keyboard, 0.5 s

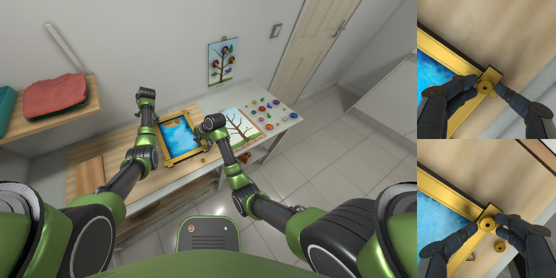R -26 682 429, 5 100 -2, 92 -5 -38, 26, tips 0 -22 145, 12 21 147, -12 21 146. L -364 683 620, 4 100 -3, -84 5 54, 25, tips 0 21 145, 12 -21 146, -12 -21 146. Base. Head 0 55. Camera 1538, 0 82 57, 100 0 0

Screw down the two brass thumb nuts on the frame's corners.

R> f3 s1 q24 x23 thumb 0 11 -4 index 0 -9 -3 middle 0 -9 -3 L> f3 q24 x22 thumb 0 -10 -3 index 0 9 -3 middle 0 8 -1
